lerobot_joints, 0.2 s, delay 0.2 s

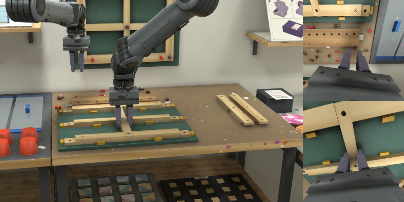R joints -35 0 -32 85 29 -50 10, 90 -82 26, 0 0 -100, 10 99 0, 25. L joints 4 -4 -32 78 6 -83 9, 394 24 142, -1 0 -100, 29 96 0, 22. Torso joints 786. Base. Camera -1294 260 608, 90 -28 -33, -30 -95 2
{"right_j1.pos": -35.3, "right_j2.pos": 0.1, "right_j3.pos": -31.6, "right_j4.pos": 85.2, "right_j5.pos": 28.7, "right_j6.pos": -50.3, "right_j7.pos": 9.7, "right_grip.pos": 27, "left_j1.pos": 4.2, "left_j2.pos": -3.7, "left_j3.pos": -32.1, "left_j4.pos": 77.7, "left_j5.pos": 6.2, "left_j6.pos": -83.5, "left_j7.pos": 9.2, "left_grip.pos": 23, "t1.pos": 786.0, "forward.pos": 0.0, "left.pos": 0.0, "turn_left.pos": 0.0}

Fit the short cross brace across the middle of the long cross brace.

{"right_j1.pos": -35.2, "right_j2.pos": 0.0, "right_j3.pos": -31.4, "right_j4.pos": 84.8, "right_j5.pos": 28.5, "right_j6.pos": -50.1, "right_j7.pos": 9.8, "right_grip.pos": 39, "left_j1.pos": 4.3, "left_j2.pos": -3.7, "left_j3.pos": -32.1, "left_j4.pos": 77.8, "left_j5.pos": 6.2, "left_j6.pos": -83.5, "left_j7.pos": 9.2, "left_grip.pos": 23, "t1.pos": 785.7, "forward.pos": 0.0, "left.pos": -0.1, "turn_left.pos": 0.0}
